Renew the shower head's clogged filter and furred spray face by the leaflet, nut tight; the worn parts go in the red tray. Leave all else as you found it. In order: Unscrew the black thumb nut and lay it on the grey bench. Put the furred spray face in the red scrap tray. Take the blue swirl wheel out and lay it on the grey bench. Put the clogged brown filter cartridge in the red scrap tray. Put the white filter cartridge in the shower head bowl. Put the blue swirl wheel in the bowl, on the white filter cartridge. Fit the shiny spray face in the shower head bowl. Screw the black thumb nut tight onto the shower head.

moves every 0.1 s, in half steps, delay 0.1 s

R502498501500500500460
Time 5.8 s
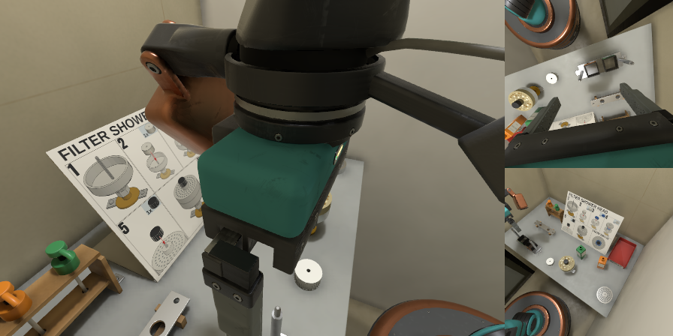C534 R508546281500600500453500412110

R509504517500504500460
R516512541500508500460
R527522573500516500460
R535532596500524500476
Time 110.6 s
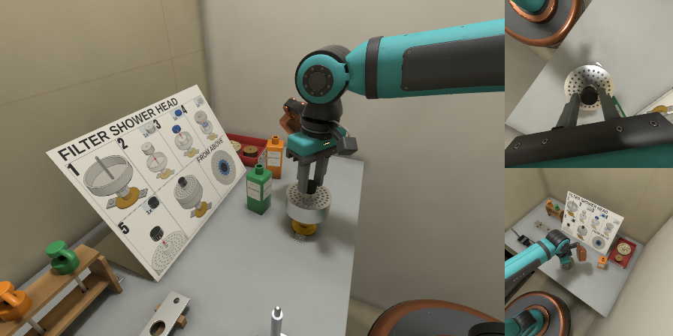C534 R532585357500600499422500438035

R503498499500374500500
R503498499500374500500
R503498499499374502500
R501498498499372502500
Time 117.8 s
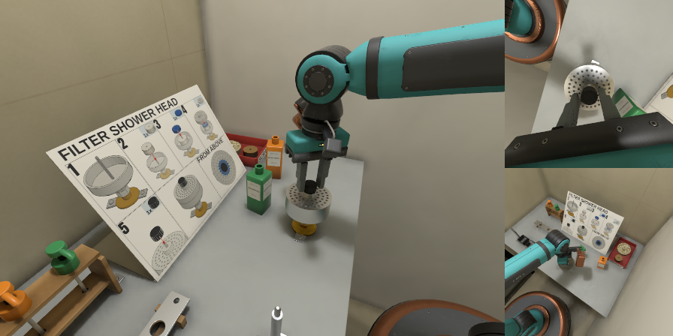C534 R532585357500600499406500465034

R501498498502374501500
R501498498499374502500
R503498499499374502500
R503498499500374500500
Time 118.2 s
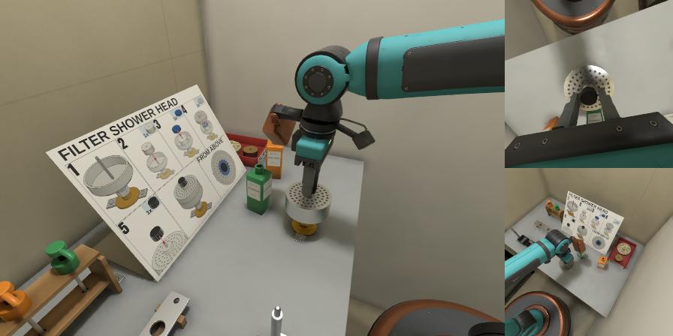C534 R532585357500600500463500407034

R503498499502372501500
R501498498500372500500
R500496500500372500500
R500498500500374500500
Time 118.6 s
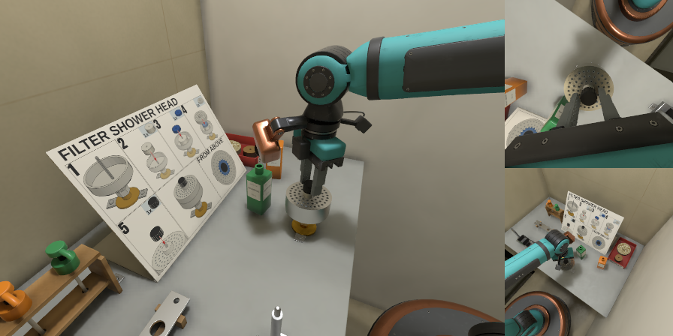C534 R532585357500600500545500411034

R503498499500374500500
R503498499498374499500
R503498499498374499500
R500498500500372500500
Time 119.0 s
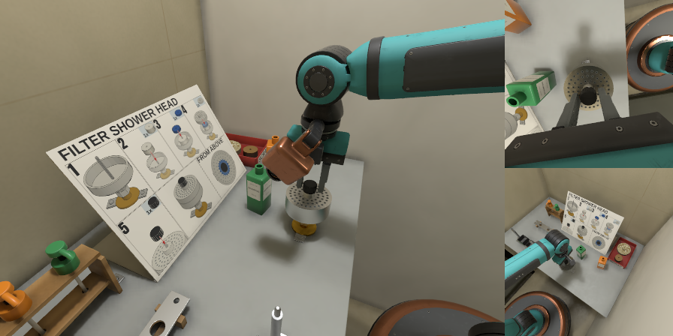C534 R532585357500600500596500473034

R501498498500372500500
R501498498500372500500
R503498499500382500500
R503498499500420500500
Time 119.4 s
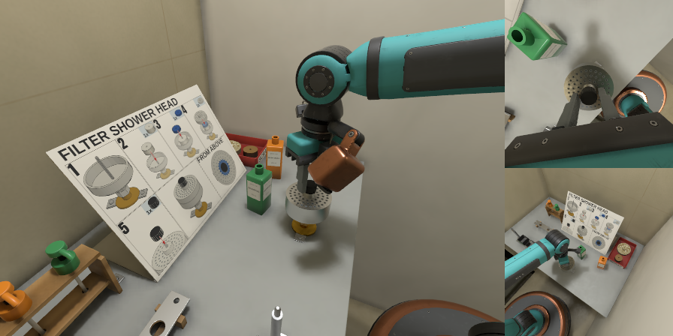C534 R532585357500600500585500553034

hold
R501498498500492500500
R500498500500500500465
hold
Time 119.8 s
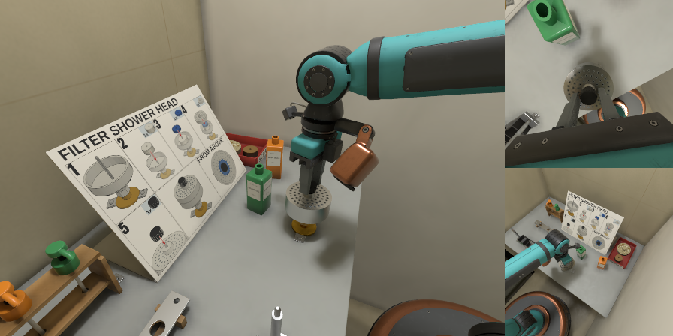C534 R532585357500600500568500573034

hold
hold
R503498499500508500500
R503498499500546500500
R503498499500590500500
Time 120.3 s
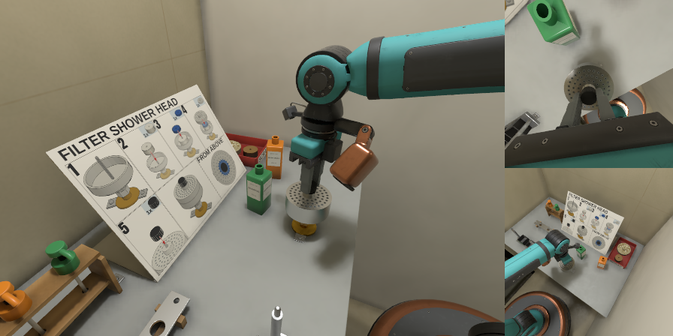C534 R532585357499600500570500572026

R503498499500618500500
R503498499500626500500
R503498499498626499500
R503498499498626499500
